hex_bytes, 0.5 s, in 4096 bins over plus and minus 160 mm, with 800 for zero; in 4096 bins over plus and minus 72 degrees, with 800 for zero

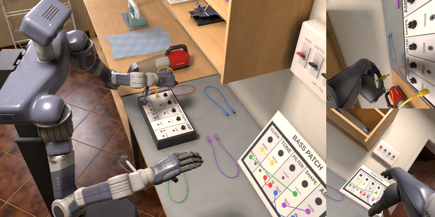R 46 921 715, 68 67 31, 61 -74 27, 96, tips 15 -12 123, 21 106 124, 4 106 125, -13 107 122, -28 104 102. L -6 1025 1327, 11 55 83, -99 0 13, 0, tips 17 -36 106, 19 -56 108, 6 -45 62, -10 -43 56, -22 -42 51. Base. Camera 2053, -2 67 74, 100 3 0

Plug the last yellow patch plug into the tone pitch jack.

7FC7FD7FE800800800000800800800800800800800800800800800800800800800AA89867FD8CA685860FFF800800800800800800800800800800800800800800800800800800
